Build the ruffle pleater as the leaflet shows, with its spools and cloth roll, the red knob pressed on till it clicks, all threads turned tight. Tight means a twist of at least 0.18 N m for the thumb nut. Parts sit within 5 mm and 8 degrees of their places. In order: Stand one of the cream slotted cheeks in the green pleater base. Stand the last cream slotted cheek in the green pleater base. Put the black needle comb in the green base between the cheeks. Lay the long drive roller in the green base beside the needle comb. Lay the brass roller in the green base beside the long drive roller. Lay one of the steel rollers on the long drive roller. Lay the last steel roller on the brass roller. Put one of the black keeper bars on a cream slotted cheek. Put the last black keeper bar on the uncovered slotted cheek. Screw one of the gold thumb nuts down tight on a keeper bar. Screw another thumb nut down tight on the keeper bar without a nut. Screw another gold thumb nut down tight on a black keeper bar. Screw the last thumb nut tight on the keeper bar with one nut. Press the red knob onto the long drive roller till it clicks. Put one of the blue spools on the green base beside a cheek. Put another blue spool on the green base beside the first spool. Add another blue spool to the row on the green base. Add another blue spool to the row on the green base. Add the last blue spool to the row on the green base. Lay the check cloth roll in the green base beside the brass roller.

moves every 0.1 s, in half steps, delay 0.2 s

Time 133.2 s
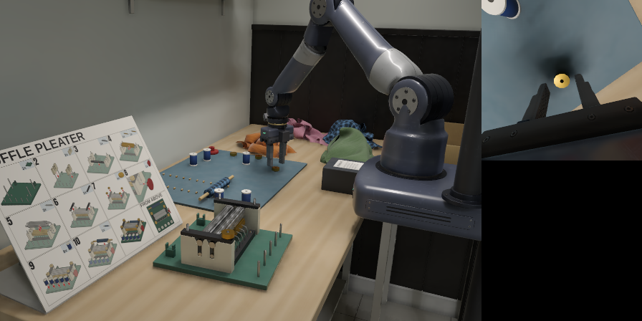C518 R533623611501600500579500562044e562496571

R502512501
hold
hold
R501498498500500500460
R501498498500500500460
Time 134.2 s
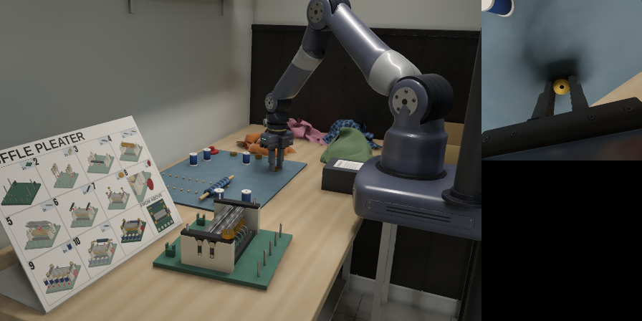C518 R533626611501600500579500562024e562498572

hold
R501480498
R501462492500498500500
R496458471500484500500
R492464452500468500500
R491470443500448500500
R491478439500434500500
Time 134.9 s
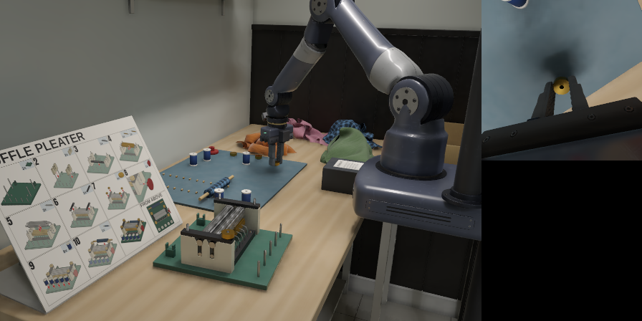C518 R531618606501600500571500571024e562490567

R489482432499428502500
R489482427498426499500
R488484425498428499500
R487484422500426500500
R488484423499426502500
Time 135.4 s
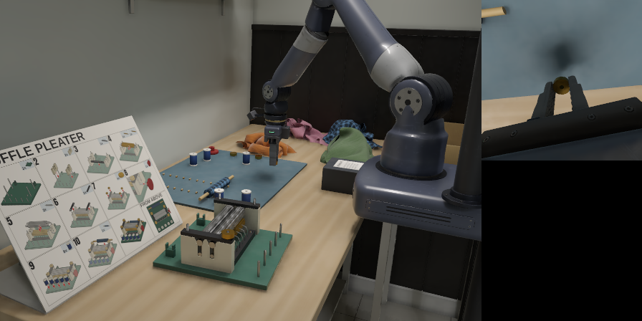C518 R528613587501600500512500599024e560482556

R488482423499426502500
R488484425500428500500
R488484425498428499500
R488484425498428499500
R488484423500428500500
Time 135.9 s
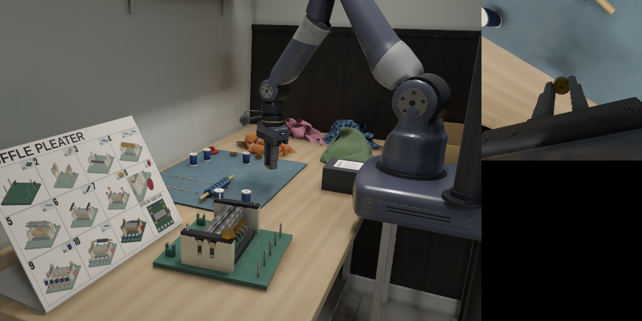C518 R524609566500600500444500583024e559476543

R487484422500426500500
R486482424499428502500
R488484423497426501500
R488484425498428499500
R488484425500428500500
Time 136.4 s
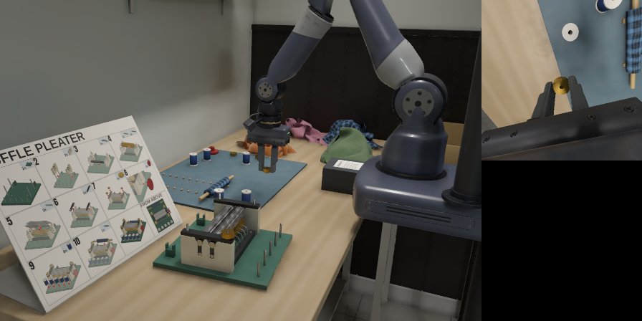C518 R521605545500600500404500527024e558471530

R488482425500426500500
R488484425498428499500
R488484425498428499500
R488484425499428502500
R488484425499428502500
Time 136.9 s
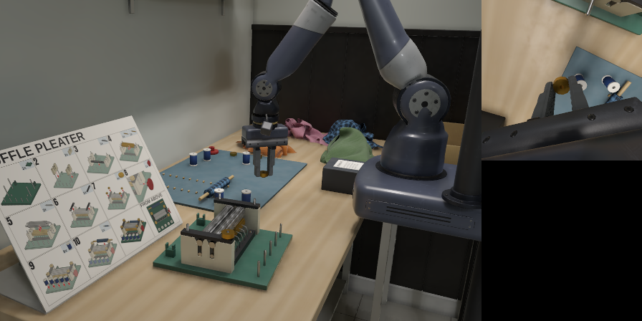C518 R517600524501600500409501459024e559468517

R487484427498426499500
R488484429498426499500
R488488436497428501500
R490490443499430502500
R491494445500442500500
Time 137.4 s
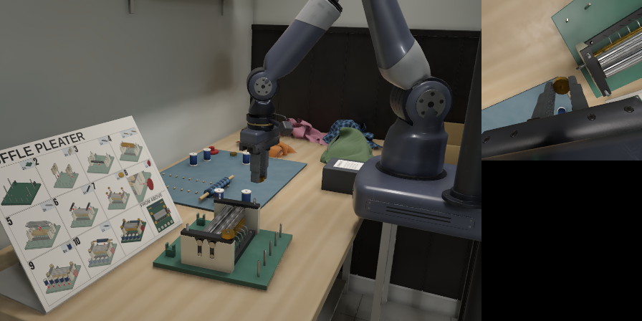C518 R513597504500600500457500410024e561467507

R491500450500456500500
R496514466498476499500
R499526485
R500520496
hold
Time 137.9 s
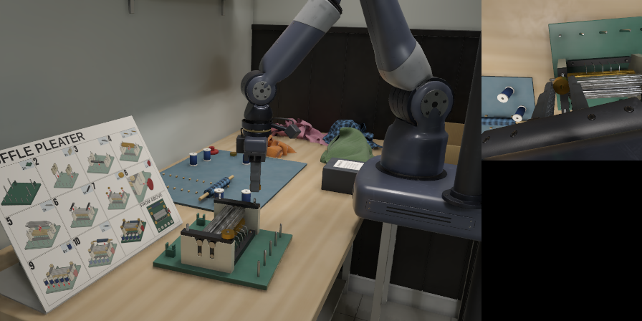C518 R511599492501600500490500401024e557469501

hold
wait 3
R503498503
hold
R503500503
hold
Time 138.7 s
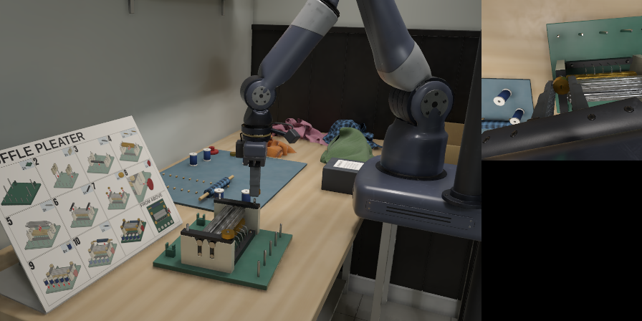C518 R511600492500600500489500401024e557470501

hold
R502502501
R502506501
R502508501
R499506502
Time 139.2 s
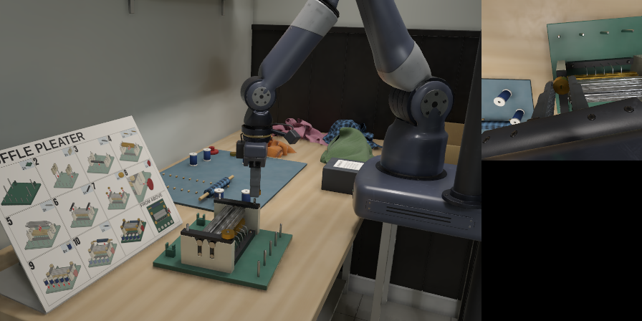C518 R511601493500600500489500401024e556470501

R499506502
R502508501
R502512501
R502512501
R502510501
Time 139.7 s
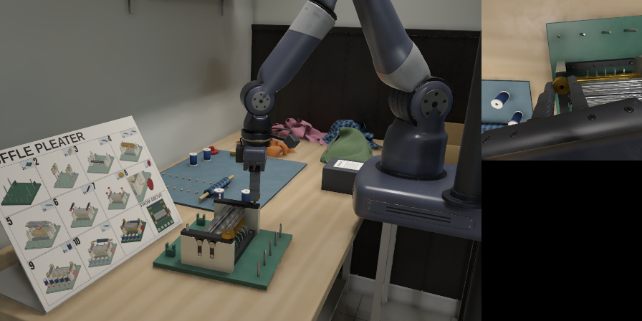C518 R511604493500600500489500401024e554472500

R502506501
R502502501
hold
hold
R502500501500550500500
R502502501500598500500
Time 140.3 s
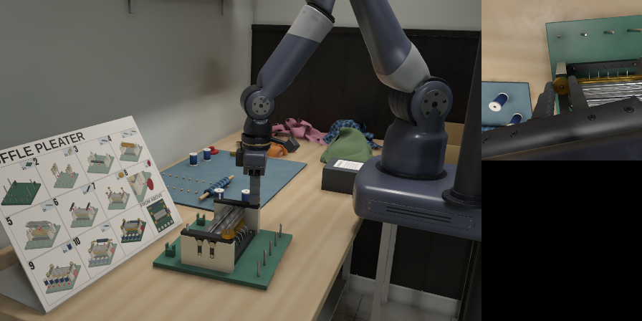C518 R511605493500600500489500401024e553472500

R502502501499614502500
R502502501500616500500
R502502501500618500500
R502502501500618500500
R502502501500616500500
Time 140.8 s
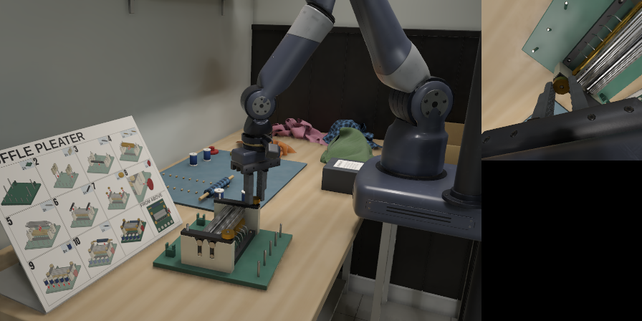C518 R511605493500600500409500458024e553472500

R502502501500618500500
R502502501500618500500
R502502501499618502500
R502502501499618502500
R502502501499616502500
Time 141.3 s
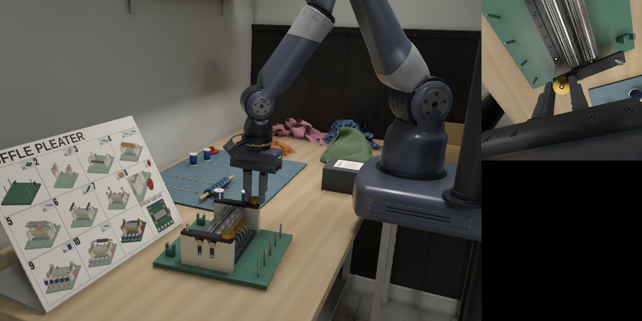C518 R511605493500600500422500563024e553473500

R502502501499618502500
R502502501499620502500
R502502501500616500500
R502502501500618500500
R502502501499618502500
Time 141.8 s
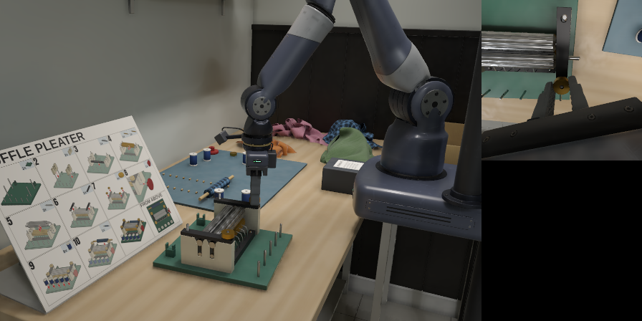C518 R511605493500600501521499598024e553473500

R502502501499616502500
R502502501499616502500
R502502501497618501500
R502502501497616501500
R502502501499618502500
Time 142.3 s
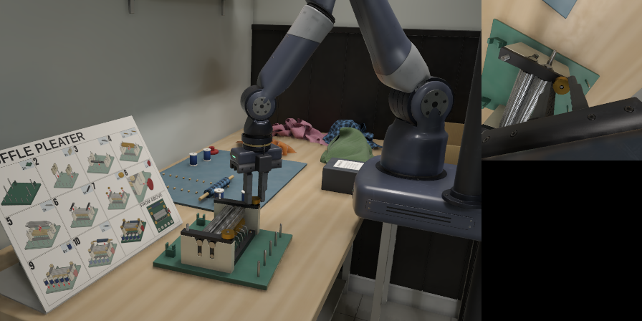C518 R511605493500600500597500524024e553473500

R502502501500618500500
R502502501499618502500
R502502501499616502500
R502502501499610502500
R502502501500568500500
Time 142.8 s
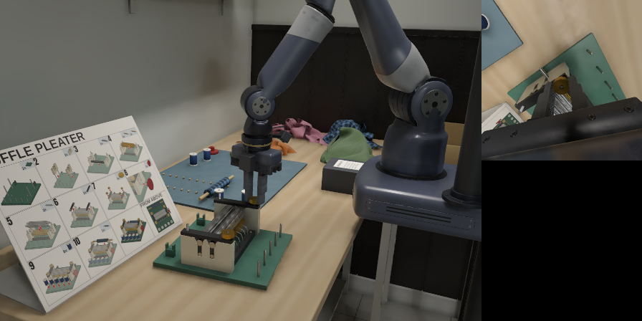C518 R511606493500600500564500423024e553473500

R502502501500524500500
hold
hold
R502502501500452500510
R502502501500404500500
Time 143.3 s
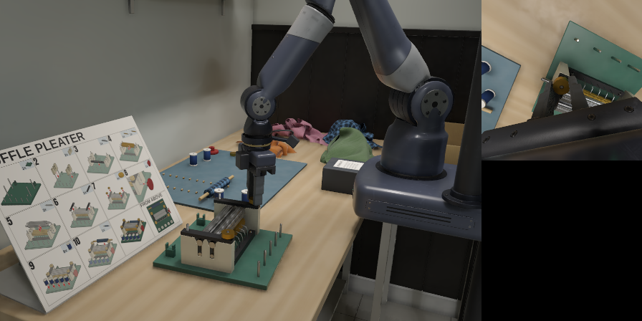C518 R511606493500600500538500407024e553473500

R502502501500386500500
R502498501500384500500
R502498501500382500500
R502498501500382500500
R501500503500382500500
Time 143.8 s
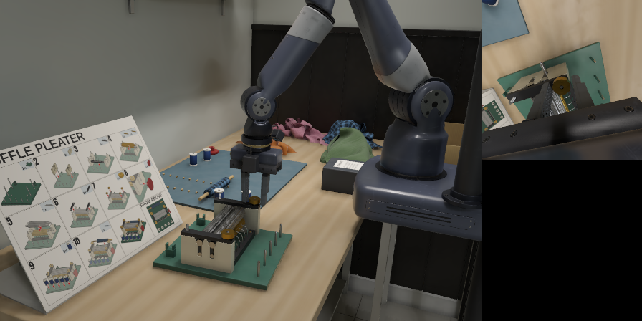C518 R511606493500600500599500484034e553473500

R501500503500382500500
R502498501500382500500
R502498501500382500500
R502500501500380500500
R502500501500382500500
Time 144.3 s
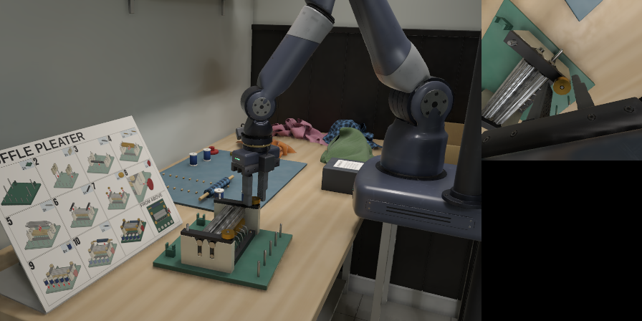C518 R511606493500600500558500582034e553473500

R502498501500382500500
R501498503502382501500
R501498503502382501500
R502500501500384500500
R502500501500382500500
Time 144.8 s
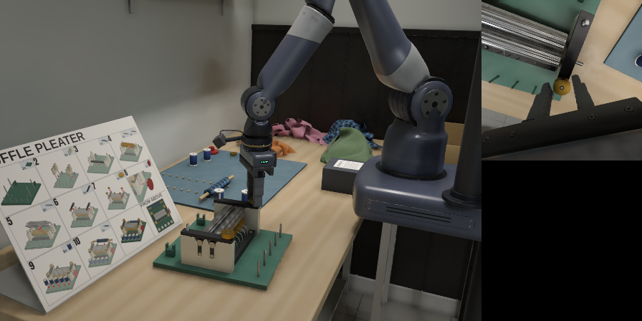C518 R511606493500600500452500587034e553473500

R502498501500380500500
R502498501500380500500
R501500503502384501500
R501500503502382501500
R502498501500382500492
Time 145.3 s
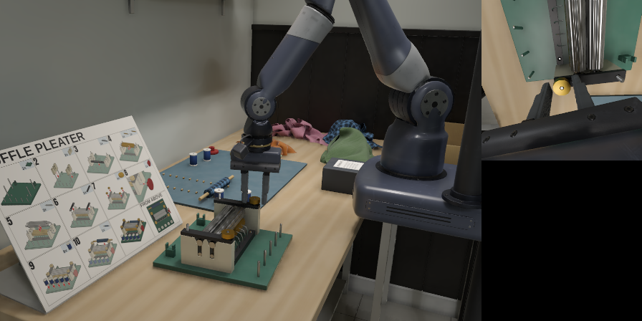C518 R511606493500600500400500495034e552473500

R502498501500382500500
R502498501500390500500
R502500501500430500492
hold
hold
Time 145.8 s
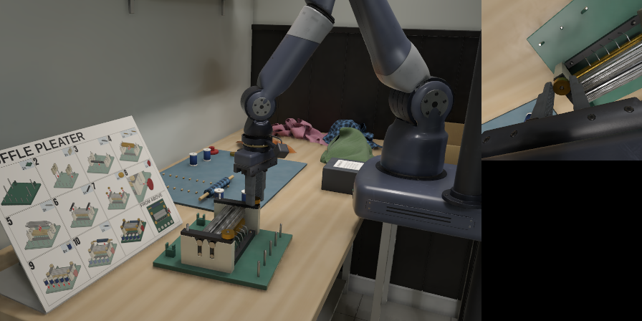C518 R511606493500600500448500415026e553473500

hold
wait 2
R500500500500548500500
R500500500500598500500
R500500500500618500500
R501500503500618500500
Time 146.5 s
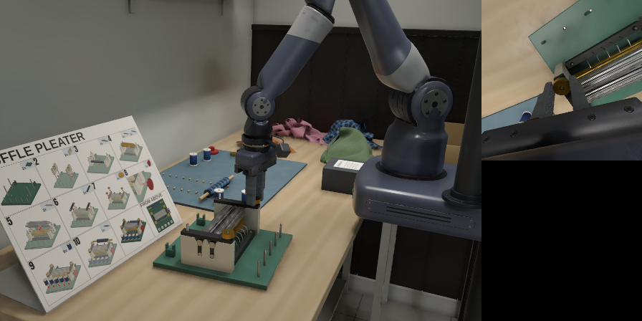C518 R511606493500600500430500429026e553473500

R501500503500618500500
R501498503500618500500
R502498501500616500500
R502498501500616500500
R502498501500618500500
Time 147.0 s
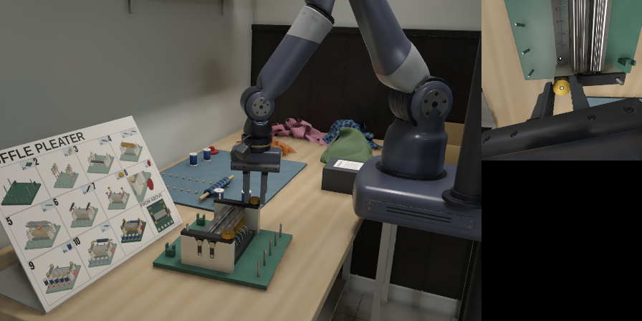C518 R511606493500600500405500532026e552473500

R502498501500618500500
R502498501499618502500
R502498501499618502500
R502498501500618500500
R502498501500618500500
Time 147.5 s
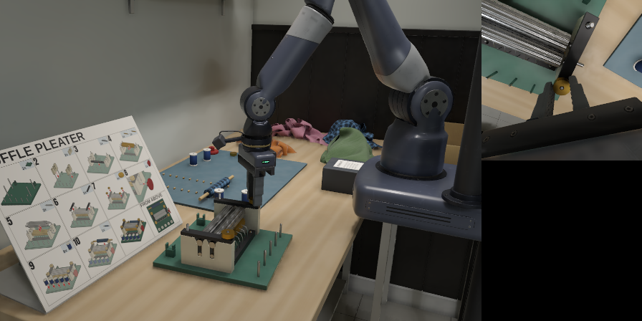C518 R511606493500600500487500599026e552473500

R502498501500618500500
R502498501499616502500
R503498499499618502500
R503498499500618500500
R503498499497616501500
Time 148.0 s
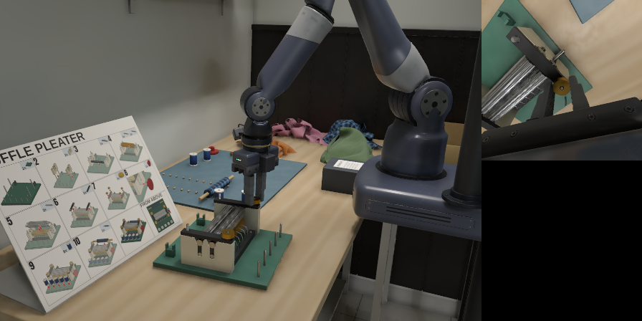C518 R511606493500600501583500555026e552473500

R503498499497618501500
R502498501499618502500
R502498501500618500500
R500498500499618502500
R500498500499608502500
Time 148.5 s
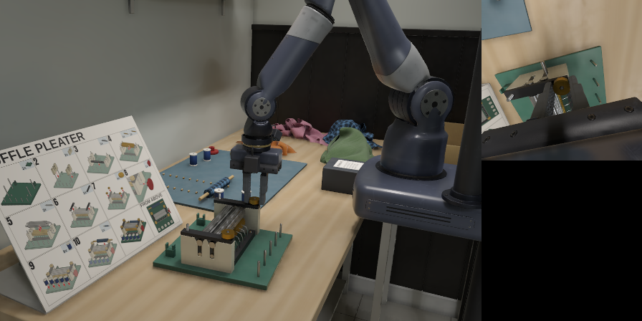C518 R511606493500600501586500450026e552473500

R500498500499570502500
hold
R500498500500504500500
hold
hold
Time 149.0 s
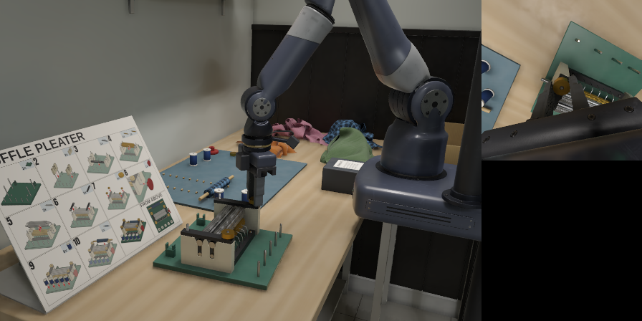C518 R511606493500600500539500408026e552473500

R500498500499452502510
R500498500499406502508
R502498501500386500500
R502498501500382500500
R502498501500382500500
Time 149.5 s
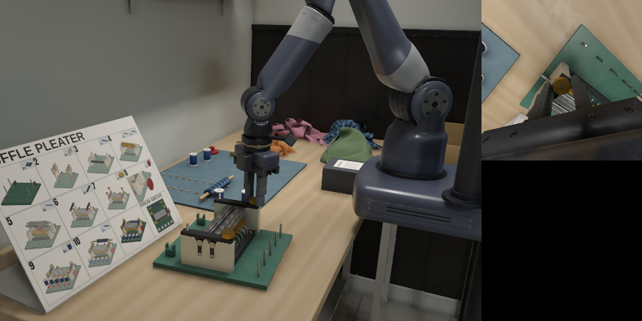C518 R511606493500600500575501434034e553473500

R502500501500382500500
R502500501500382500500
R501498503500382500500
R501498503500382500500
R502498501500382500500
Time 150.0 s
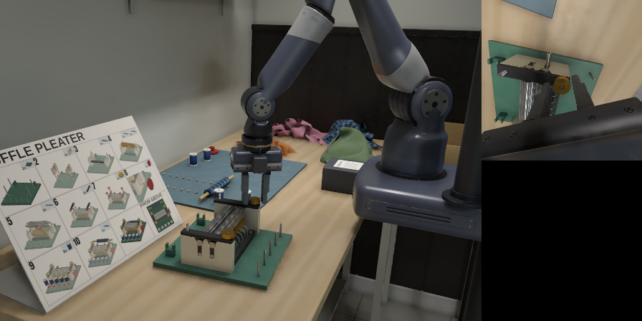C518 R511606493500600500592500539034e553473500

R502500501502380501500
R502500501502382501500
R502498501501382498500
R502498501501382498500
R501500503500382500500
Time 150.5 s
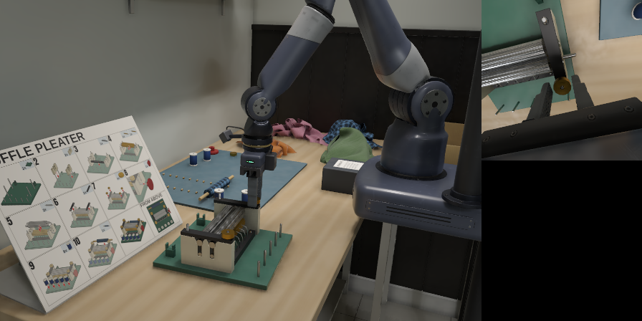C518 R511606493500600500505500600034e553473500

R503500503500384500500
R504498501500382500500
R502498501500380500500
R502498501500382500500
R502500501500382500500
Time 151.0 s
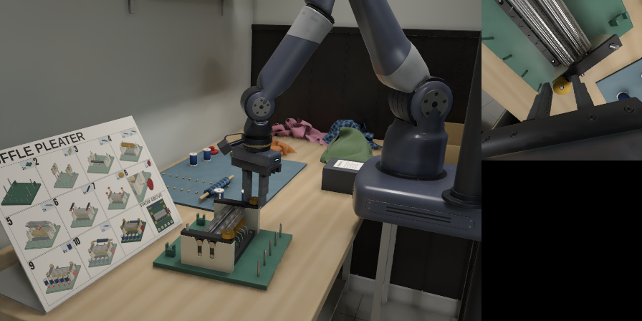C518 R511606493500600500412500548034e553473500

R502498501500380500500
R501498503500382500492
R501498503500382500500
R502500501499390502500
R502500501499432502492
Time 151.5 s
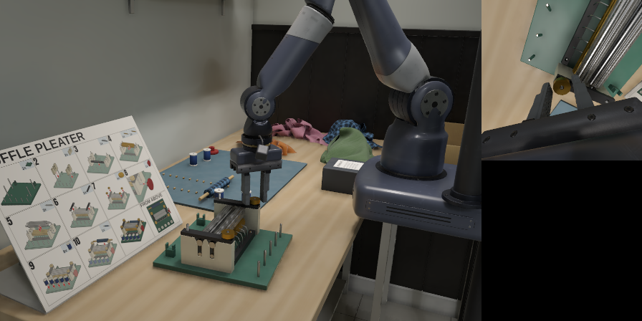C518 R511606493500600500419500442029e552473500

R502500501500476500500
hold
hold
hold
hold
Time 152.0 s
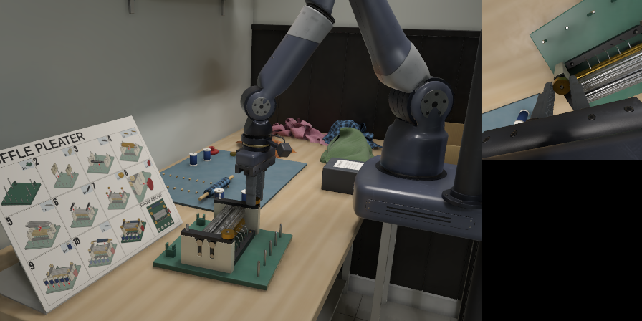C518 R511606493500600500450500414026e553473500

R502500501500550500500
R502500501500598500500
R502500501500616500500
R502500501500616500500
R502500501500616500500
R502500501500616500500
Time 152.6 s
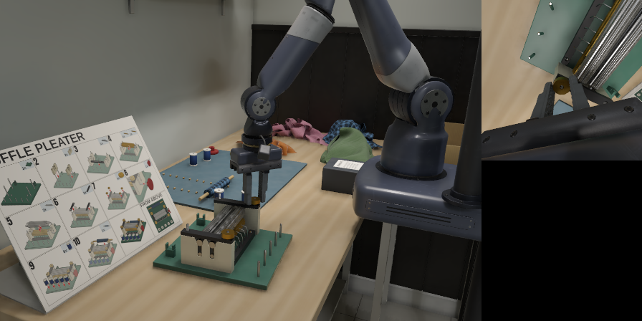C518 R511606493500600500403500477026e553473500

R502500501500618500500
R502500501500618500500
R502498501500616500500
R502498501499616502500
R502498501499618502500
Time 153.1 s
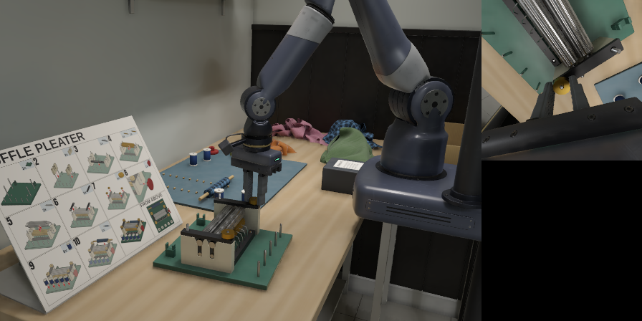C518 R511606493500600500436500577026e552473500

R502498501500620500500
R502498501500616500500
R502498501500616500500
R502498501499618502500
R502498501499618502500
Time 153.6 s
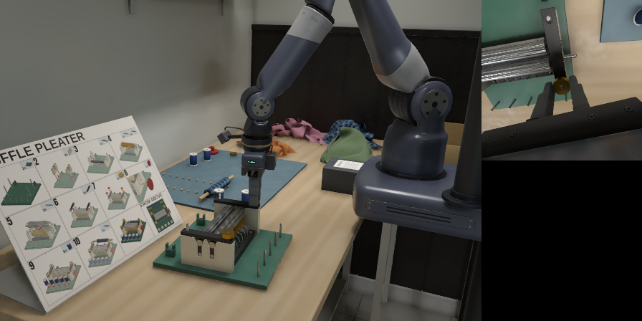C518 R511606493500600500541500591026e552473500

R502498501499618502500
R502498501497618501500
R502498501497618501500
R502498501499618502500
R502498501500618500500
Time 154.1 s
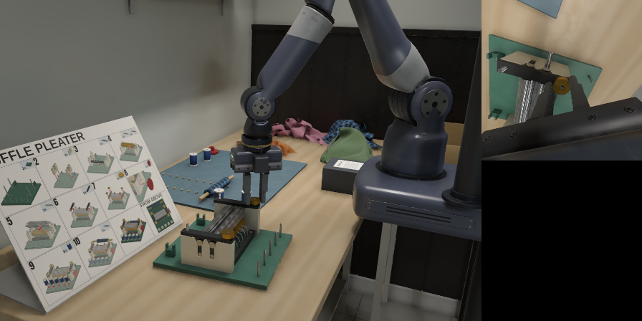C518 R511606493500600500600500504026e552473500

R502498501500618500500
R502498501499616502500
R502498501499610502500
R502498501500570500500
hold
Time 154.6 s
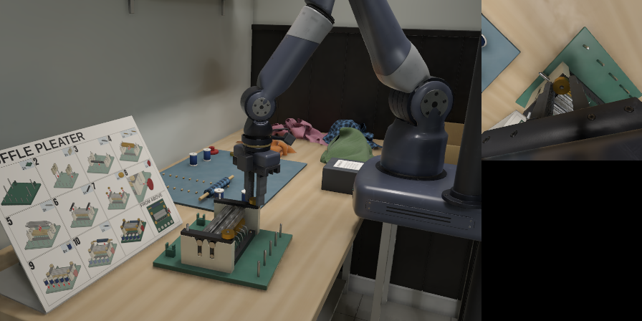C518 R511606493500600500549500413026e552473500

hold
R502498501500500500500
hold
R502498501500494500510
R502498501500462500508
R502498501500428500500
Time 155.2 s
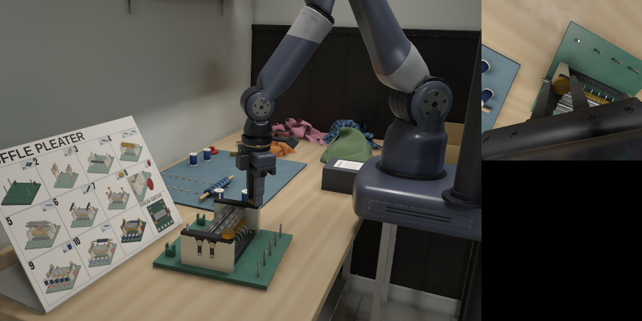C518 R511606493500600500542500409031e552473500

R502498501500402500500
R502498501500388500500
R502500501500382500500
R501500503500382500500
R501500503500380500500
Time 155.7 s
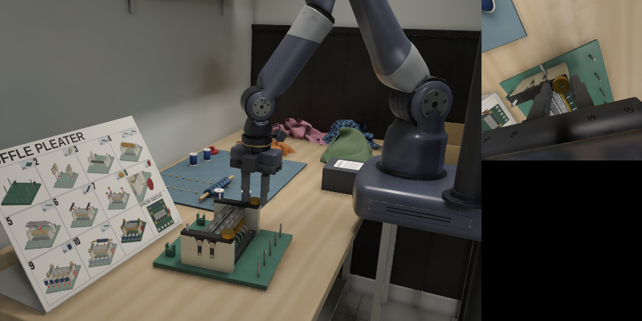C518 R511606493500600500597500476034e553473500

R502498501500384500500
R502498501500382500500
R502498501500382500500
R501500503500382500500
R502500501500380500500
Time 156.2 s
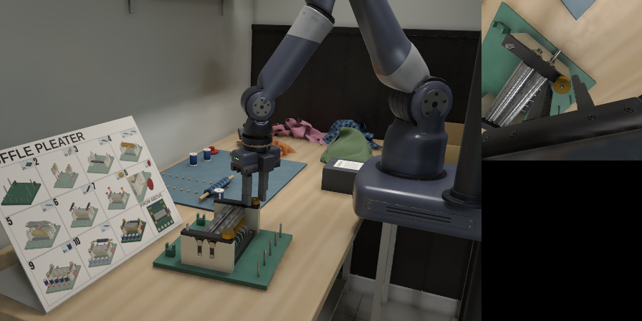C518 R511606493500600500564500577034e553473500

R502498501500382500500
R502498501500382500500
R501498503502382501500
R501500503502380501500
R502500501500382500500
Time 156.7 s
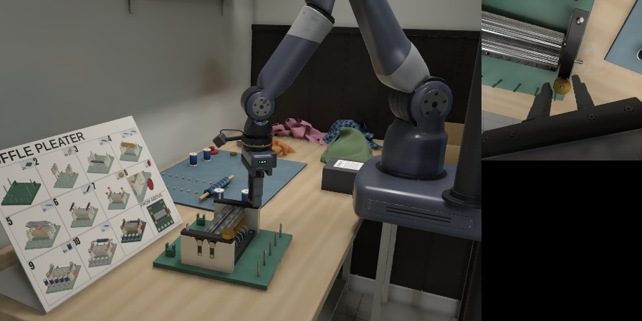C518 R511606493500600500458500591034e553473500

R502498501500382500500
R502498501500380500500
R502498501500380500500
R502500501502382501500
R502500501502382501500
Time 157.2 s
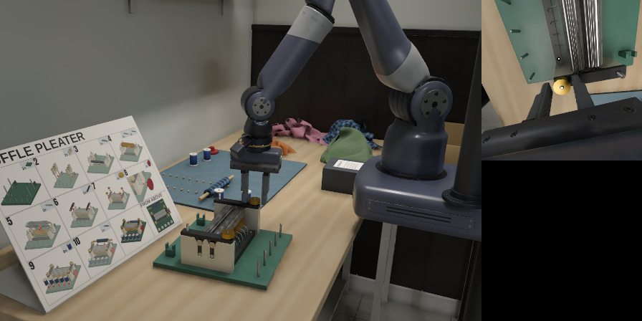C518 R511606493500600500400500501034e553473500

R502498501500384500500
R501498503500382500492
R501498503500382500500
R502500501500390500492
R500498500500432500492
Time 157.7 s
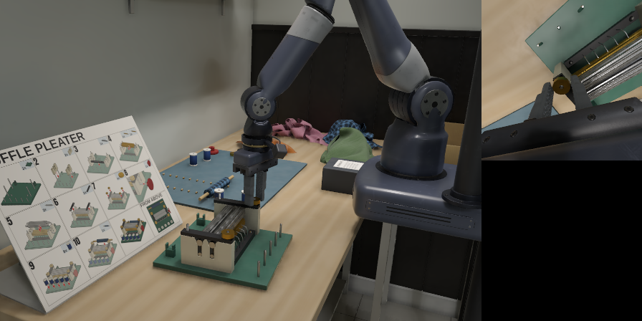C518 R511606493500600500455500410027e553473500

R500498500500476500500
R500498500499496502492
hold
hold
hold
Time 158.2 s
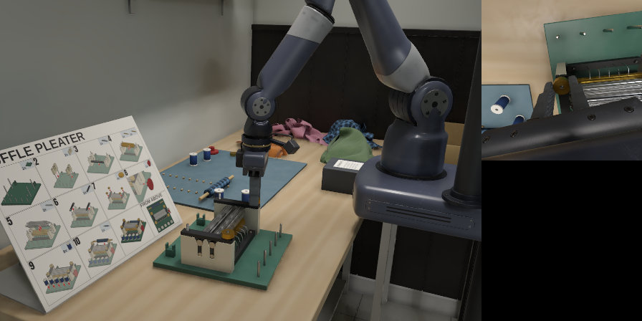C518 R511606493500600500485500401026e553473500

R500498500500550500500
R500498500500600500500
R502498501500616500500
R502498501499620502500
R502498501499620502500
R502498501500618500500
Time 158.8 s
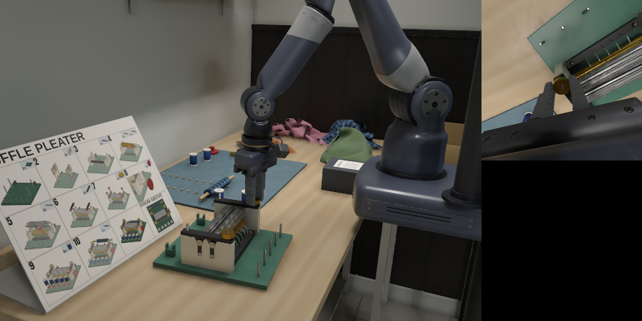C518 R511606493500600500425500433026e553473500

R502498501498618499500
R502498501498618499500
R502498501500620500500
R502498501500616500500
R502498501499618502500
